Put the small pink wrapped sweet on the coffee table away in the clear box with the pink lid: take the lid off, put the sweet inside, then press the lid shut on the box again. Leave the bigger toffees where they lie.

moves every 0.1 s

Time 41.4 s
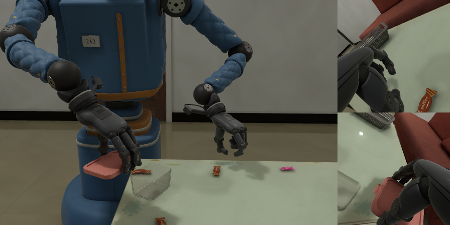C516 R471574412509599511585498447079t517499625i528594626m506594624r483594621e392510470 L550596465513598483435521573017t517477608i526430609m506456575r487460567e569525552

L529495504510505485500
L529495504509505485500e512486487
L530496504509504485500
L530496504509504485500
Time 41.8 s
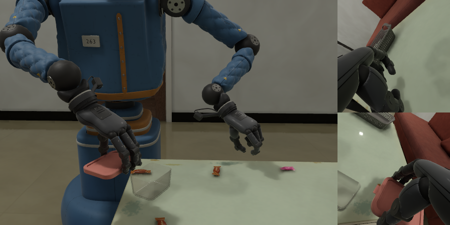C516 R471574412509599511585498447079t517499625i528594626m506594624r483594621e392510470 L564595467534594496446523581017t517477608i526430609m506456575r487460567e574519547

Rt501544498i499477501r500491501 L529496505510505485500
L529496505510505485500
Ri499477501r500491501 L529496504509504486500
L530497504509504486500
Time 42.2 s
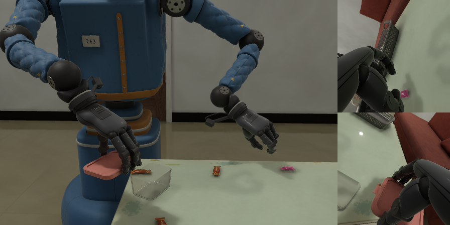C516 R471574412509599511585498447079t517499625i528594626m506594624r483594621e392510470 L578593469553584506457521588017t517477608i526430609m506456575r487460567e577514544

Ri499477501r500492500 L529497504509505485500
L527499505508504486500
L523503504507503488500e500501494
Ri499477501r500492500 L514510503505502493500
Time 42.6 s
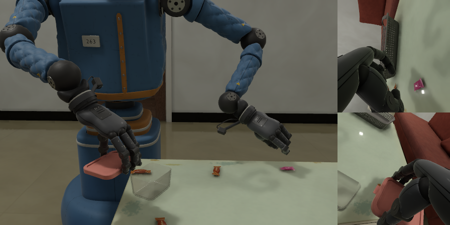C516 R471574412509599511585498447079t516499625i528594626m506594624r483594621e392510470 L589594471569572512465518592017t517477608i526430609m506456575r487460567e578513542

Ri499477501r500492500 L506513501502501497500
Ri499477501 L501508502
Ri499477501r500491501 L499501501
Ri499477501r500491501
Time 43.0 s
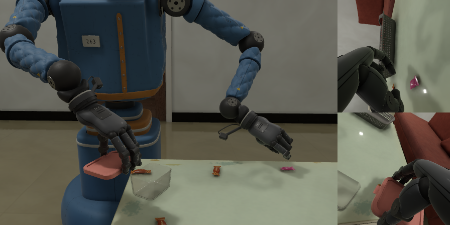C516 R471574412509599511585498447079t516499625i528594626m506594624r483594621e392510470 L590598472570571512466517593017t517477608i526430609m506456575r487460567e577516542

Ri499477501r500491501
Ri499477501r500492500 L500499501500501500500
Ri499477501r500492500 L503504500500502500500
Ri499477501r500492500 L508510500500503500500
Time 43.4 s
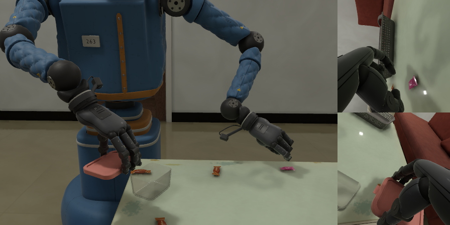C516 R471574412509599511585498447079t516499625i528594626m506594624r483594621e392510470 L591600471570571511468517593017t517477608i526430609m506456575r487460567e576516542

Ri499477501r500492500 L511518500499505500500
Ri499477501r500492500 L513522501499506500500
Ri499477501r500492500 L509520501500505500500
Ri499477501r500491501 L504514500
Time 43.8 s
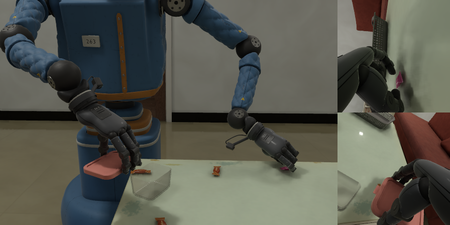C516 R471574412509599511585498447079t516499625i528594626m506594624r483594621e392510470 L596609471571571506475517595017t517477608i526430609m506456575r487460567e574519543

Ri499477501r500491501 L500507500
Ri499477501r500491501
Ri499477501r500492500
Ri499477501r500492500
R499498501i499477501r500492500
Ri499477501r500492500 Lt502501501
Ri499477501r500492500 L500499501t502498501i500503500
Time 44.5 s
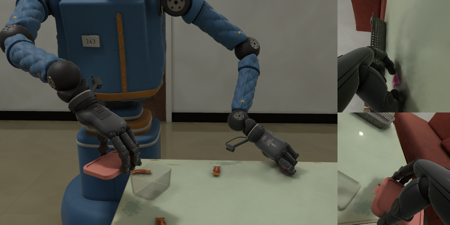C516 R471574412509599511585498447079t516499625i528594626m506594624r483594621e392510470 L596610471571571506475517595017t516477607i526430609m506456575r487460567e573521542

Ri499477501r500492500 Lt501495500i499505500
Ri499477501r500491501
Ri499477501r500491501 Li500505500
Ri499477501r500491501 Li500505500
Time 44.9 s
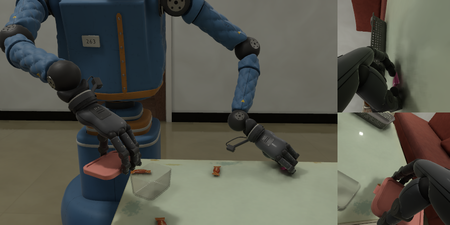C516 R471574412509599511585498447079t516499625i528594626m506594624r483594621e392510470 L596610471571571506475517595009t517472607i526436609m506456575r487460567e573521542

Ri499477501r500492500 Lt500499500i499505500
Ri499477501r500493500 Lt500498500i499505500
Rt502543498i499477501r500492500 Lt500497500i500502500
Ri499477501r500492500 Lt501500499i500501499
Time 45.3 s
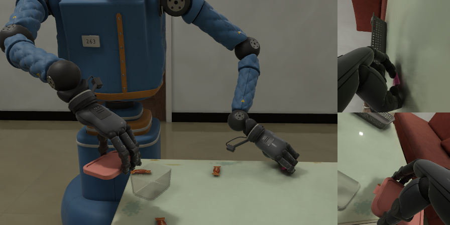C516 R471574412509599511585498447079t516498625i528594626m506594624r483594621e392510470 L596610471571571505475518595007t517471608i525439609m506456575r487460567e573521542

Ri499477501r500492500 Lt501498499i500503498m500500497r500500497
Ri499477501r500492500
Ri499477501r500492501 L499497502t501497499i500504499m500500497r500500497
Ri499477501r500491501 L499494502m500500497r500500497
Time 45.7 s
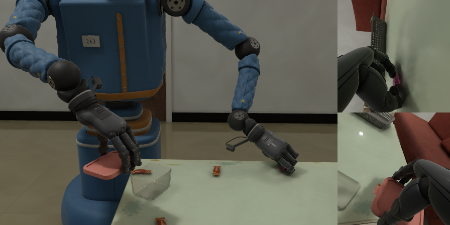C516 R471574412509599511585498447079t516498625i528594626m506594624r483594621e392510470 L596609471570571506475517595007t517471607i525439609m506456571r487460563e573521542

Rt503543498i499477501r500491501 L500490501m500500497r500500497
Ri499477501r499492500 L500486501t500498499i500502499m500500497r500500497
Ri499477501r499493500 L499481501r500499498
Ri499477501r499493500 L499480500r500499500
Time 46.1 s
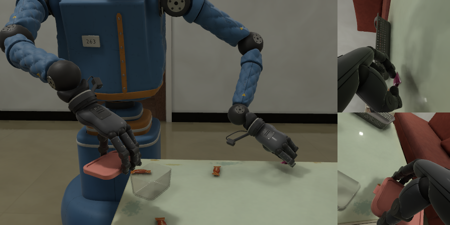C516 R471574412509599511585498447079t517498625i528594626m506594624r483594621e392510470 L596603471570571506475517595007t517471607i525439609m506456568r487459560e576516543

Ri499477501r500492500 L499487500
Ri499477501r500492500 L500494501
Rt502543498i499477501r500492500
Ri499477501r500492500
Ri499477501r500492501 L498498500
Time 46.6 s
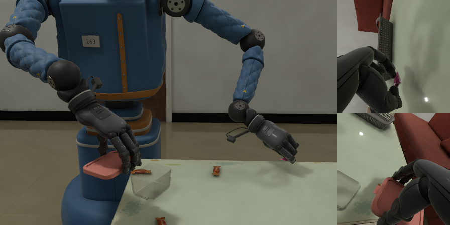C516 R471574412509599511585498447079t517498625i528594626m506594624r483594621e392510470 L596601471571571506475517595006t517471607i525439609m506456568r487459561e578514543

Ri499477501r500491501 L492497498500501501500
Ri499477501r500492501 L484496496500501502500
Ri499477501r499492500 L473495493500502503500e497505496
Ri499477501r499493500 L463494490500502504500e495509495
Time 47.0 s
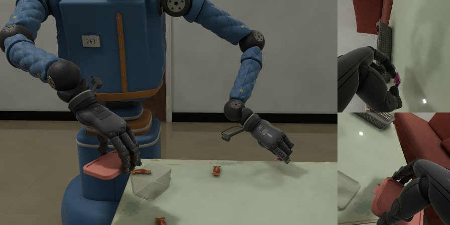C516 R471574412509599511585498447079t517498625i528594626m506594624r483594621e392510470 L589601469569573505476516596006t517471607i525439609m506456568r487459561e577515542

Ri499477500r499493500 L456492488500503505500
Ri499477500r499492500 L452492487500503506500
Ri499477501r499492500 L451492486500503506500
Ri499477501r499492500 L450492486500503506500
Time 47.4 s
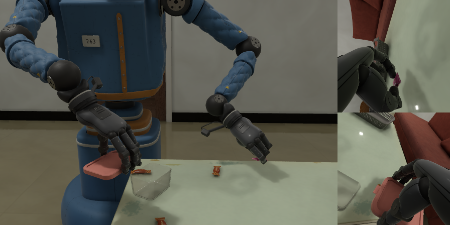C516 R471574412509599511585498447079t517498625i528594626m506594624r483594621e392510470 L569598463562578502479515597006t517471607i525439609m506456568r487459561e573521540

Ri499477501r499492500 L450493487500504506500e485521490
Ri499477501r499492501 L451492487500504506500e483521488
Ri499477501r499491501 L451492486501503506500e480522487
Ri499477501r499492501 L450492486500503506500e478523486
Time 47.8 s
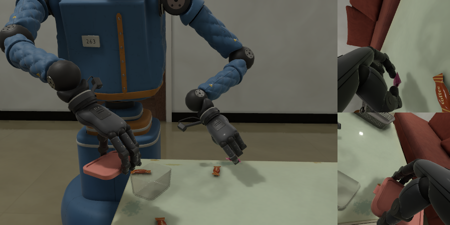C516 R471574412509599511585498447079t517498625i528594626m506594624r483594621e392509470 L547596456555583500483512598006t517471607i525439609m506456568r487459561e566530536

Ri499477501r499492500 L450493486500503506500
Ri499477501r499493500 L451493486500503506500
Ri500477501r499493500 L451492486500504506500
Ri500477501r499492500 L451492487500504506500
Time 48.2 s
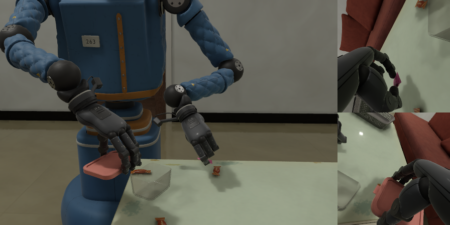C516 R471574412509599511585498447079t517498625i528594626m506594624r483594621e392510470 L525593449547588497487511598006t517471607i525439609m506456568r487459561e555540530

Ri500477501r499492500 L451492486500503506500e470516480
Ri500477501r499492500 L450492486500503506500e469514478
Ri500477501r499492501 L450493486500503506500
Ri500477501r499491501 L452495487500504506500
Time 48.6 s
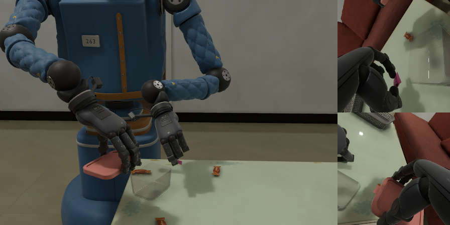C516 R471574412509599511585498447079t517498625i528594626m506594624r483594621e392509470 L503591442539592495490509599006t517471607i525439609m506456568r487459561e542547522

Ri500477501r499492501 L461501489500503505500
Ri500477501r499492500 L471510493500502504500
Ri500477501r499493500 L485516496
Ri500477501r499493500 L495519499
